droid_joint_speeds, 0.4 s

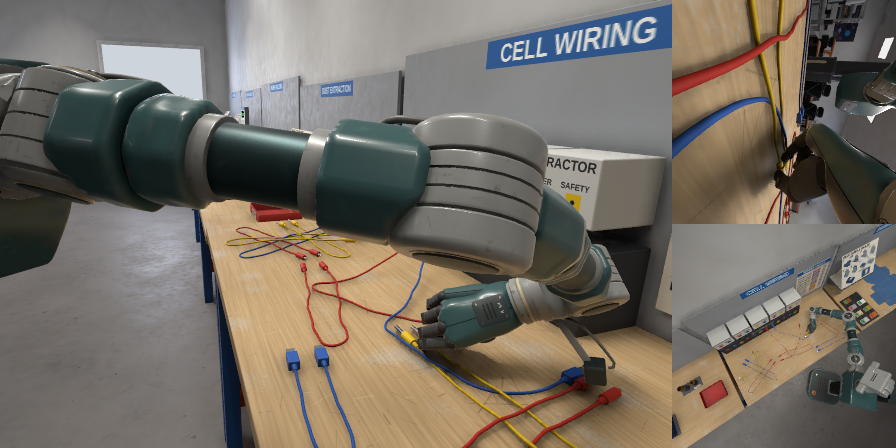R joints 63 82 -90 66 -29 96 -9, 395 -427 11, 48 64 -61, -80 60 0, 0, tips 15 38 122, 15 63 124, 7 44 72, -10 40 63, -21 39 58. Torso joints 611. Base. Camera -191 -555 339, 87 43 -25, 45 -89 1

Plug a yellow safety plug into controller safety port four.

[0.02, 0.03, 0.01, 0.04, -0.01, 0.00, 0.03, 0.98, -0.005, -0.042, 0.015, -0.008, 0.039, 0.017, 0.000, 0.000, -0.010, 0.000, 0.000, -0.010, -0.001, 0.000, -0.008, 0.000, 0.000, 0.000, 0.000]
